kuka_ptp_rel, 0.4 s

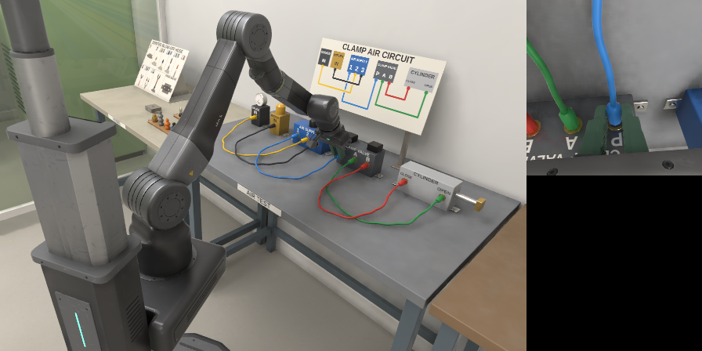R joints 23 46 76 -6 27 9, 656 -328 48, 47 -24 -85, 46 89 0, 15. Torso joints 400. Base. Camera -554 -466 603, 83 28 -48, 34 -94 4

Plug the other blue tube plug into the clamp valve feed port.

PTP_REL {A1 0.07, A2 0.66, A3 -1.40, A4 0.24, A5 0.73, A6 -0.30}
GRIP(0.1)
SET_base({forward -0.3, left 0.2, turn_left 0.00})
